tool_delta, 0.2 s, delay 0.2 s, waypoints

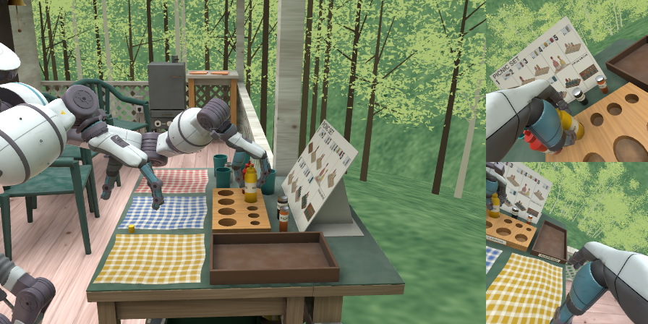R -271 435 1043, 0 100 0, 97 0 -26, 119, tips 21 -14 152, 30 130 154, 6 130 155. L 32 524 1391, 2 100 2, -100 2 -6, 34, tips 22 -30 153, 30 -84 155, 6 -84 154. Base. Camera 633, 0 31 95, 100 -1 0

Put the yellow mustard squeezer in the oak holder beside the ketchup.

R500500500 L500501510500500500485t501486497i500508498m500505499
